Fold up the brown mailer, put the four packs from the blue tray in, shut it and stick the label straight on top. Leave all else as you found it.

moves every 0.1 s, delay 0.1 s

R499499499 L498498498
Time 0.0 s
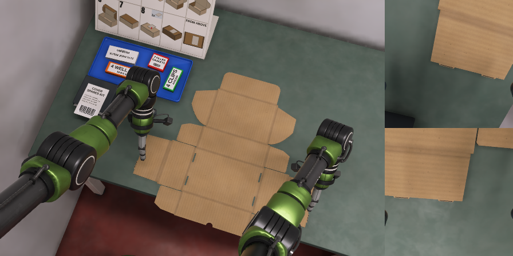C570 R586818325500600500513500599126t500425646i512574647m488574647e538738275 L461818363500600500487500401126t500575645i512426647m488426647e430721312

B500496497
B500486490
B501473480
B501461471
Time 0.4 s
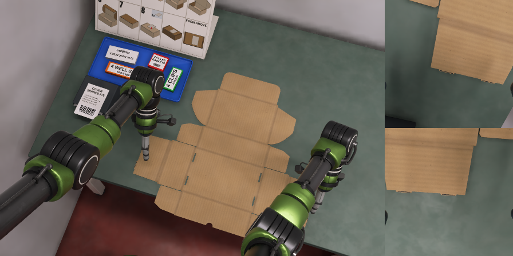C570 R593817321501600500515500599126t500425646i512574647m488574647e545738272 L469818363501600500485500401126t500575645i512426647m488426647e438721312

B501453465
B500449463
B500451465
B501458470
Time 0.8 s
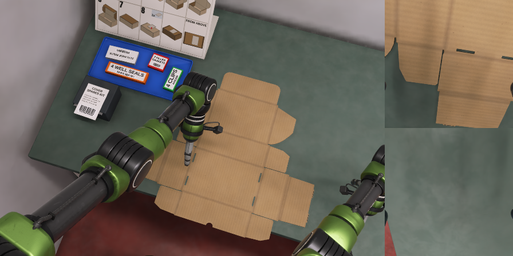C570 R626818302499600500526500597126t500425646i512574647m488574647e570738259 L507818357499600500474500403126t500575645i512426647m488426647e468721310

L493498498 B501469477
B500483486
hold
hold
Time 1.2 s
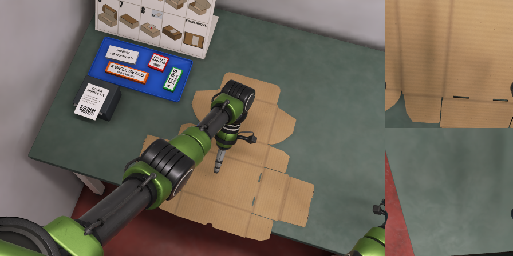C570 R637818293499600500530500595126t500425646i512574647m488574647e580739252 L521818353499600500470500405126t500575645i512426647m488426647e480721308

hold
hold
hold
hold
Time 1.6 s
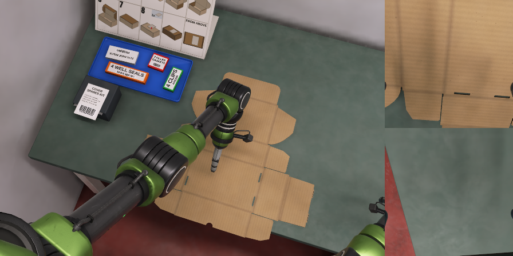C570 R636817294500600500530500595126t500425646i512574647m488574647e580738253 L520818354500600500470500405126t500575645i512426647m488426647e480721309

hold
hold
hold
hold
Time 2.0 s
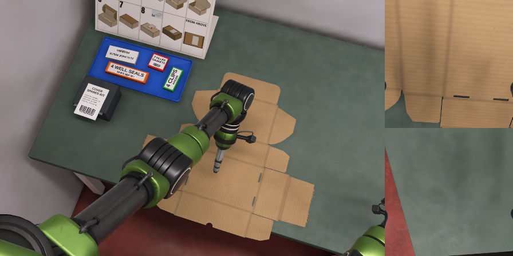C570 R636818293500600500530500595126t500425646i512574647m488574647e580738253 L520818353500600500470500405126t500575645i512426647m488426647e480721309

hold
hold
hold
R499501499 L498500498e501499502
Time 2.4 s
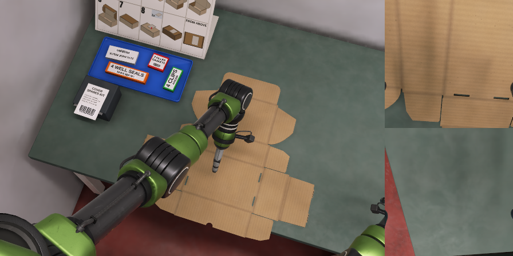C570 R636818293500600500530500595126t500425646i512574647m488574647e580738253 L520818353500600500470500405126t500575645i512426647m488426647e480721309

R498506499e501506502 L497506498e501504502
R498512499e501512502 L497512498e501510502
R498515499e501515502 L497515499e501513502
R498511500e502512502 L498511499e502510502
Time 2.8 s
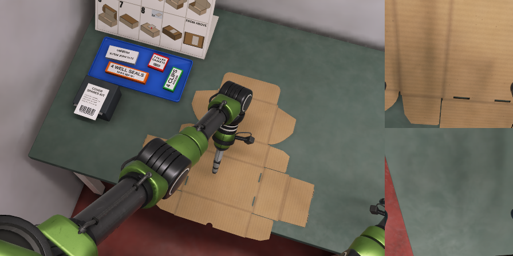C570 R636821293500600500530500595126t500425646i512574647m488574647e580741253 L520821353500600500470500405126t500575645i512426647m488426647e480724309

hold
hold
hold
hold
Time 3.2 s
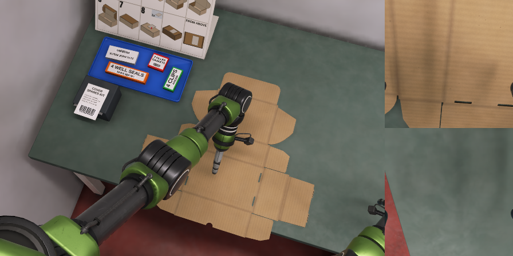C570 R636823293500600500530500595126t500425646i512574647m488574647e580743253 L520823353500600500470500405126t500575645i512426647m488426647e480726309

L498498498
R499499499
R496500502503497499500t500505500i500495500m500495500 L496499501501503498500t500494500i500506500m500506500
R488505511510489498500 L488501508504514492500t500490501i500508501m500508501
R478510521519479497500i500496500m500496500 L479503514507525487500t500490503i500507502m500507502
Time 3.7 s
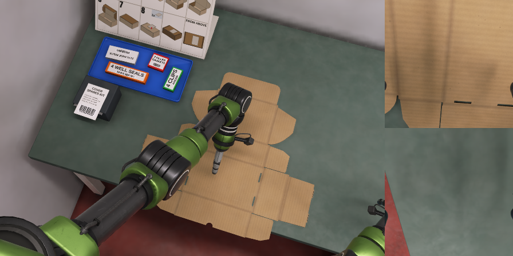C570 R636823294500600501528499596125t500428646i512571647m488571647e579745252 L520823354501600500468500405125t500572646i512430647m488430647e478728307

R468511530525472497500t500508500i500492500m500492500 L471505519511534481500t500498499i500502499m500502499
R456507537528465499500t500511500i500489500m500489500 L464505522516541477500t500493499i500509499m500509499
R447502543529459501500t500511500i500489500m500489500 L459505523521546473500t500493498i500509499m500509499
R441500547528455502500t500510499i500490499m500490499 L456504522526549472500t500490499i500510499m500510499
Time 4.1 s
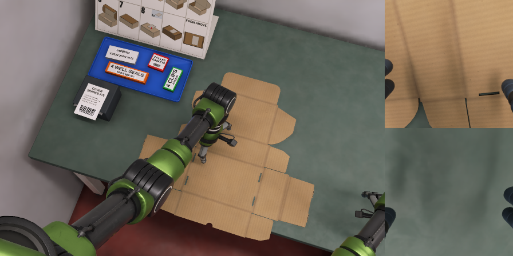C570 R625826305497596528497472596104t500438646i512560647m488560647e566752243 L512825361524597509438523425107t500563646i512439647m488439647e464743296

R439499549527454502500t500511500i500490500m500490500 L454503521529551473500t500489500i500511500m500511500
R439500551525453502500t500511500i500489500m500489500 L452503520531552477500t500488500i500512500m500512500
R439501551524453501500t500512500i500488500m500488500 L450504520532554481500t500488500i500512500m500512500
R439502552522452499500t500511500i500489500m500489500 L449505519533554486500t500489500i500512500m500512500
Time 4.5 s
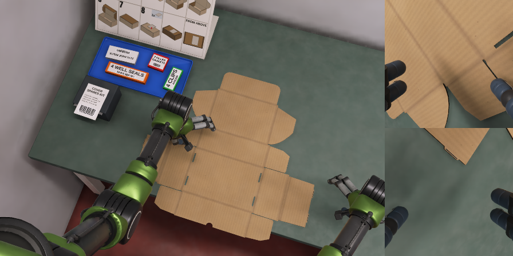C570 R605826321474584547453446570079t500451646i512548647m488548647e559754240 L498826368559580512422560481080t500549646i512452647m488452647e449751284

R438503552522453498500t500511500i500488500m500488500 L453505518531549491500t500488500i500512500m500512500
R438502552521454497500t500512500i500488500m500488500 L467504512523533495500t500488500i500512500m500512500
R444502547519459496500t500512500i500488500m500488500 L482502506t500488500i500512500m500512500
R462501532513472497500t500512500i500488500m500488500 Lt500488500i500512500m500512500
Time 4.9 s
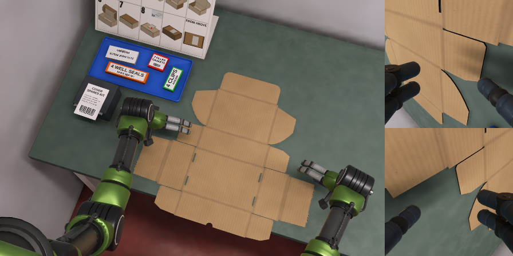C570 R584827338450574545426436522051t500465646i512534647m488534647e558753245 L484827373571571502434565539052t500535646i512466647m488466647e443753282

Rt500513500i500488500m500488500 Lt500488500i500512500m500512500
R494499504t500513500i500487500m500487500 Lt500487500i500512500m500512500
Rt500505499i500496499m500496499 Lt500497499i500502499m500502499
R499499499501500500500t500502500i500498500m500498500 Lt500489496i500508497m500508497
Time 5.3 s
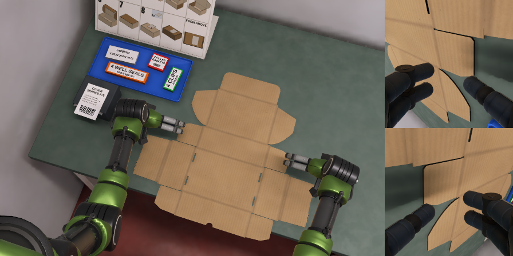C570 R577827344443571541423437503022t500481646i512520647m488520647e558752247 L483827373571571502435564542024t500520646i512480647m488480647e443753282

Rt500504499i500497499m500497499 Lt500496500i500505500m500505500
Rt500514495i500489497m500489497 Lt500492498i500506499m500506499
Rt500502500i500496500m500496500 Lt500485493i500512496m500512496
Rt500506498i500495499m500495499 Lt500502501i500499501m500499501
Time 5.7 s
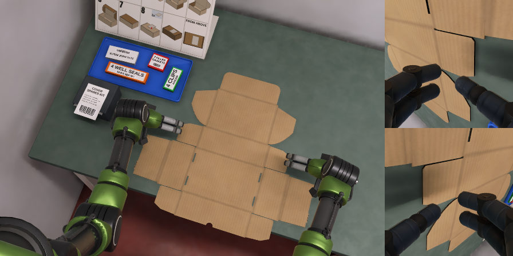C570 R576827344443571542423437502008t500489643i512514645m488514645e557753247 L483827373571571502435564542011t500513644i512485645m488485645e443753282

Rt500495503i500502502m500502502 Lt500497500i500503500m500503500
Rt500496502i500502501m500502501 L500498498t500508504i500495502m500495502
R499498499 Lt500505502i500498501m500498501
Lt500506502
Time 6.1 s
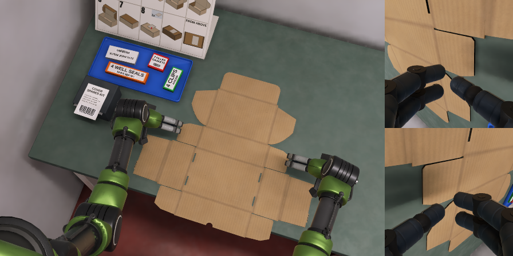C570 R576827344443571542423437502012t500485645i512514646m488514646e557753247 L483827373571571502435564542008t500512644i512487645m488487645e443753282

hold
Li500499501m500499501
hold
R500500499
R499507499 L501507499
R498517500 L503517500500501500500
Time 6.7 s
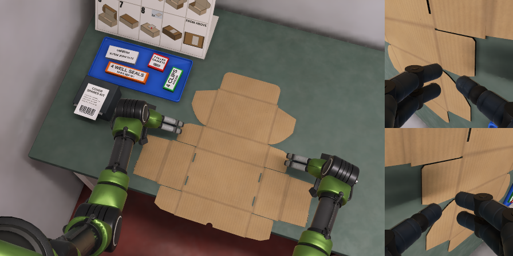C570 R576827344443571542423437502014t500484646i512515647m488515647e557753247 L483827373571571502435564542014t500516645i512485647m488485647e443753282

R497525500 L503525500
R498528501 L503528500
R498522500 L502522499
hold
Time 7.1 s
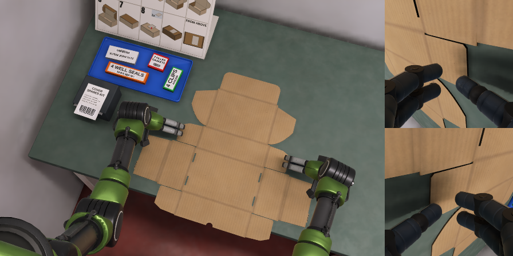C570 R576835345443571542423436502014t500484646i512515647m488515647e559751250 L485835373571570501436564542014t500516645i512485647m488485647e444751286

R495504500500500500500 L504504498
R490501500 L508501495
R489501501 L510501495t500501501
R492501501t500497501
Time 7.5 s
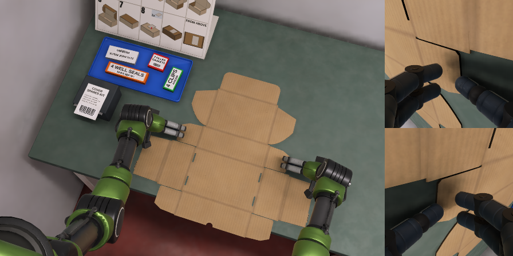C570 R574837345443571542423437502013t500485645i512515647m488515647e559751251 L486837373571571502435564542014t500516645i512485647m488485647e444751286

R493498501 L507498497
R493494501 L506494497
R493487501t500501500 L507487497
R492480502t500504499 L508480497t500495500
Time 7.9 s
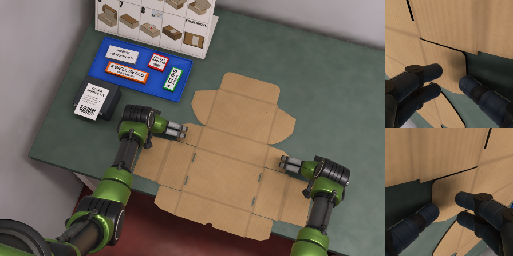C570 R573835345444571542422437503019t500479647i512515647m488515647e558752250 L486836372570571502435563542019t500521647i512485647m488485647e444752285

R488474502 L511473496t500493499
R483471503t500510498 L515471493t500490498
R476472505t500511497 L522472490t500488497
R470476507t500513497 L529475488t500487496
